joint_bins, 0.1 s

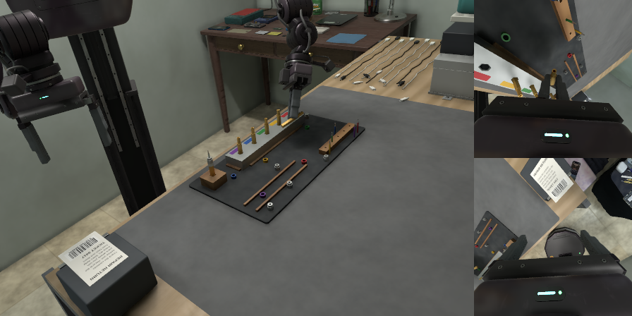R joints 10 -4 -24 113 2 -114 32, 460 -52 221, 16 7 -99, -16 -98 -10, 110. L joints 37 102 -97 104 -1 21 -6, 323 453 90, 46 -39 -80, 85 -7 53, 10. Torso joints 835. Base. Camera 1133 91 539, -82 20 -54, 31 94 -13

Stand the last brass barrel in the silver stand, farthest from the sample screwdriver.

128 128 128 128 128 128 128 255 125 134 127 134 134 123 114 0 128 128 128 128
